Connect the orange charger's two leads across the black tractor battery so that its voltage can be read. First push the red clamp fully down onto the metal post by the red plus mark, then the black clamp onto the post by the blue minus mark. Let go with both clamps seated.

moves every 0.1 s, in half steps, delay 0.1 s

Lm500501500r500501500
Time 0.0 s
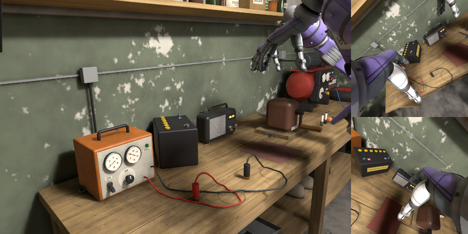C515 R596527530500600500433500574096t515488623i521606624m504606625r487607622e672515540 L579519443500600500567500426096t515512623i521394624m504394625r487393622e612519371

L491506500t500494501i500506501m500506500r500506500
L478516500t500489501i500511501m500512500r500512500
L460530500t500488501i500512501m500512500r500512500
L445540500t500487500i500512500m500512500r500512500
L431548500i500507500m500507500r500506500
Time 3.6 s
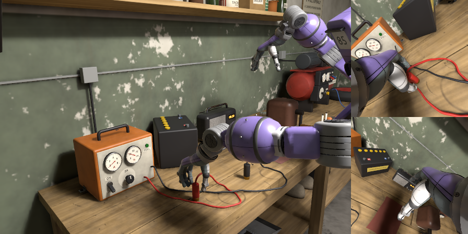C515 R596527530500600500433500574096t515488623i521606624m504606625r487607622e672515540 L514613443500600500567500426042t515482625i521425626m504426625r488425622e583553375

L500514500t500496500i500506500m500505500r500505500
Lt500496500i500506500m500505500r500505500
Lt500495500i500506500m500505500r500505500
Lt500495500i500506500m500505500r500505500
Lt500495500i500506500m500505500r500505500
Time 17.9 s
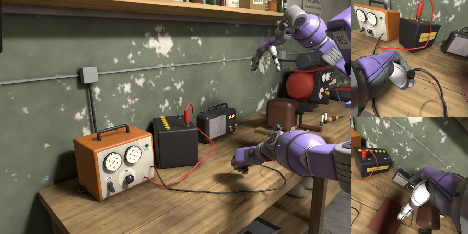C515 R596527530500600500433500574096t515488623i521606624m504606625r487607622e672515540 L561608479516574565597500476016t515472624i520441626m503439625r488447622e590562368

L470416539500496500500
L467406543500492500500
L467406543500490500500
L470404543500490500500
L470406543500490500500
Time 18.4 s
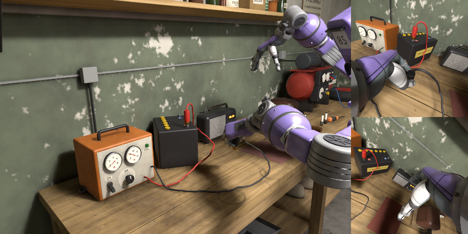C515 R596527530500600500433500574096t515488623i521606624m504606625r487607622e672515540 L553584489512575565598499483016t515472624i520441626m503439625r488447622e579562379

L468404544501490502500
Re500500500 L465404543501490502500e454480571
L465406546501490502500
L464406549500490500500
L462416554500490500500
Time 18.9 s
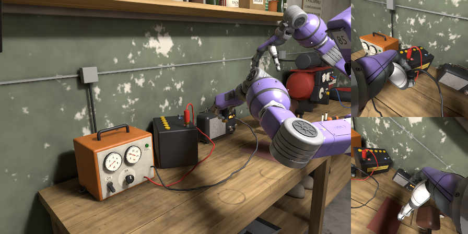C515 R596527530500600500433500574096t515488623i521606624m504606625r487607622e672515540 L544560501506575566600500491016t515472624i520441626m503439625r488447622e568557399

L455420559501490502500
L450434566501490502500
L445446574503490501500e487464593
L441466580503490501500e494470588
L436482584501490502500e498474597
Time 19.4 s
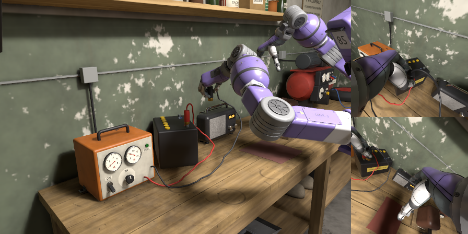C515 R596527530500600500433500574096t515488623i521606624m504606625r487607622e672515540 L531544519501574567600499499016t515472624i520441626m503439625r488447622e563548423

L436500584500488500500e503484594
L433510586501488502500e509488596
L434522583501490502500e513494596
L437534582501490502500t501481495e519500591
L443548574502492504500
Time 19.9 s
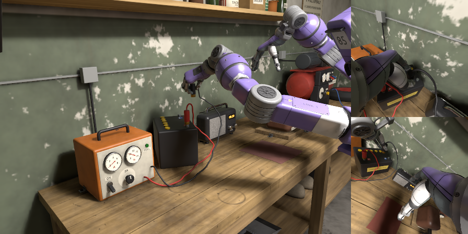C515 R596527530500600500433500574096t515488623i521606624m504606625r487607622e672515540 L515547542496575566600499508016t514472624i520441626m503439625r488447622e567545449

L446556568502494504500
L454562556
L462560545
L471554532
L478546524
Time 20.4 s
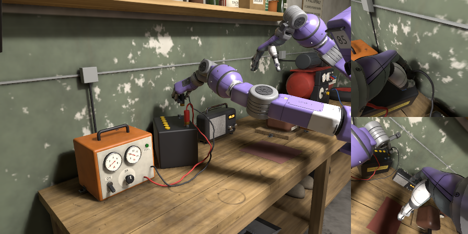C515 R596527530500600500433500574096t515488623i521606624m504606625r487607622e672515540 L504561555494575566599500510017t513472625i520442626m503439625r488447622e573549466

L485536516
L491526509
L495512504
L498504501
hold
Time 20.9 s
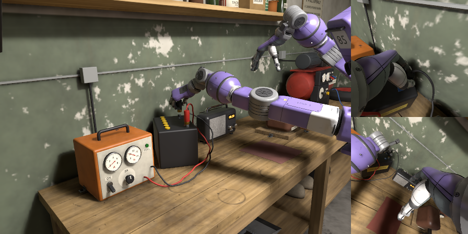C515 R596527530500600500433500574096t515488623i521606624m504606625r487607622e672515540 L502567558493574566599500510017t513472625i520442626m503439625r488447622e575551470

hold
hold
Lt503481494m501507497
hold
hold
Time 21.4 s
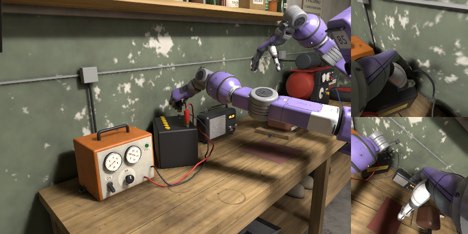C515 R596527530500600500433500574096t515488623i521606624m504606625r487607622e672515540 L502567558493574566599500510017t514472624i520441626m504439625r488447622e575551470

hold
hold
hold
hold
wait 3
L498506501499500498500
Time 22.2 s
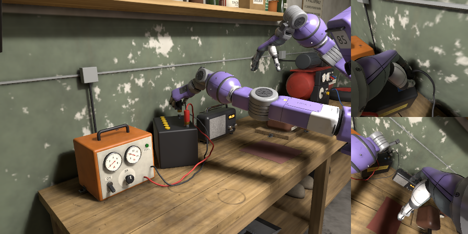C515 R596527530500600500433500574096t515488623i521606624m504606625r487607622e672515540 L502567558493574566599500510017t514472624i520441626m504439625r488447622e575551470

L496512502501500497500
L496514502t504481494
L497514499
hold
hold
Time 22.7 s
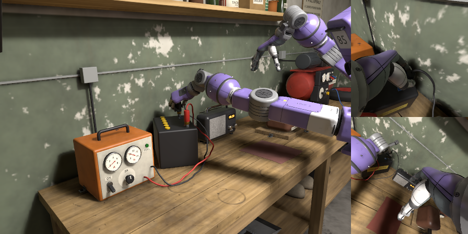C515 R596527530500600500433500574096t515488623i521606624m504606625r487607622e672515540 L502569558494574567599499510016t515472624i521441626m504440625r488447622e575553470

hold
L500504500t503477493i500515495m500508497
L500508500t504468487i499520491m500511495
L500514500t504467487i499521491
L500518500t504466486i499522490m501512495r500501500
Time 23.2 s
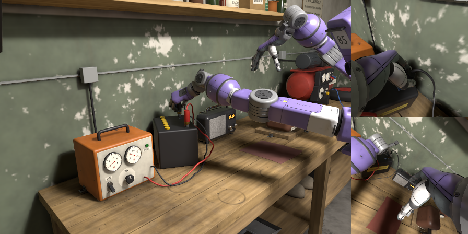C515 R596527530500600500433500574096t515488623i521606624m504606625r487607622e672515540 L502570558494574567599499510016t515471624i520442626m503440625r488447622e574553470

L498524501
L498526501
L499530503
L500534500
L500534500
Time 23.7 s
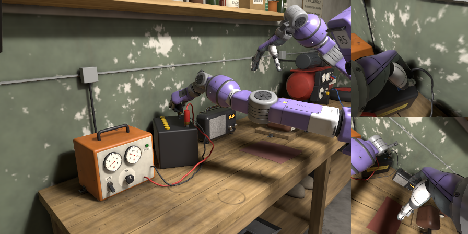C515 R596527530500600500433500574096t515488623i521606624m504606625r487607622e672515540 L502570558493573568599500510014t516470624i517442625m503440625r488448622e573554468

L498536501
hold
hold
hold
L496498502
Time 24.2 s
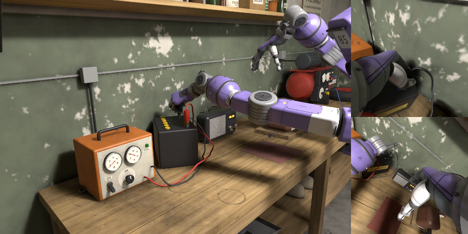C515 R596527530500600500433500574096t515488623i521606624m504606625r487607622e672515540 L502570558493573568600501510014t517470624i517442625m504440624r488448622e573555468

L499492503t501470488i502520492m501510497
L499494503t502471489i503518493m501509497
Lt503473490i503517494r500504498
Li502516494m501509497
Lt502474491
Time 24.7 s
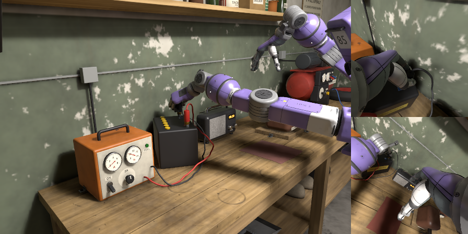C515 R596527530500600500433500574096t515488623i521606624m504606625r487607622e672515540 L501570558494575566599499511014t517471624i521443626m504440625r488450621e575553471

Lt502475491i499514494r500501500
hold
Lt501483495i499509496m500506498
L502498499t500496499i500502499m500501499r500500499
L502500499t500501500i500499500m500499500r500499500
L500498500t500501500i500499500m500499500r500498500
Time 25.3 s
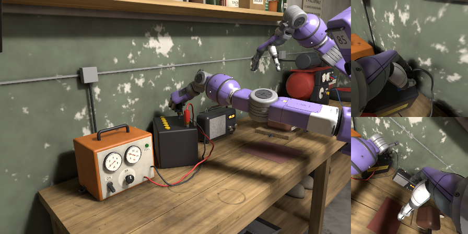C515 R596527530500600500433500574096t515488623i521606624m504606625r487607622e672515540 L502570558494574566599499511017t516472624i521442626m503439625r487450621e575553470

L501494497t500502500i500499500m500498500r500497500
L501484493t500502500i500498500m500498500r500497500
L501472484t500505500i500491500m501493500r500490500
L503456474t499509499i500484498m500488500r500480501
L504442467t499512499i499480498m500484500r500476501
